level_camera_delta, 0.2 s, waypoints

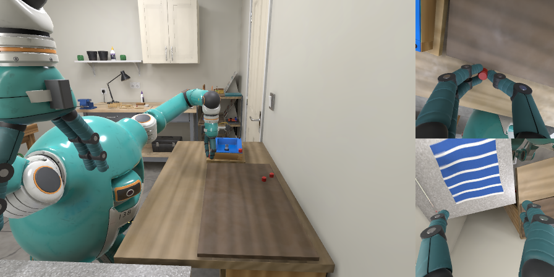R -198 144 260, 0 100 0, 25 0 97, 126, tips 0 -75 146, 12 74 147, -12 74 147. L 12 356 894, 0 100 3, 21 3 -98, 6, tips 0 12 145, 12 -11 146, -12 -11 146. Base. Camera 454, 0 30 95, 100 0 0

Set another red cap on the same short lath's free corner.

R500500500500500500500 L497499553502500501494t500487494i500511495m500510496
